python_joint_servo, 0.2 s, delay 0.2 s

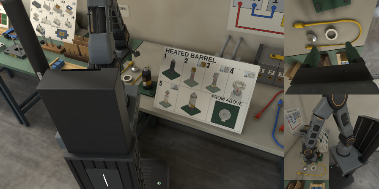R joints 0 22 132 0 25 113, 391 0 938, 0 0 -100, -92 39 0, 74. Torso joints 575. Base. Camera -715 -283 1769, 71 14 -69, 10 -99 -10
arm.servo_j([0.001, 0.390, 2.306, 0.000, 0.440, 1.966])
arm.gripper.move(0.074)
torso.move(0.575)
base.move(0.000, 0.000, 0.000)

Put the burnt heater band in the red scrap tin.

arm.servo_j([0.129, 0.162, 2.369, -0.003, 0.607, 1.335])
arm.gripper.move(0.068)
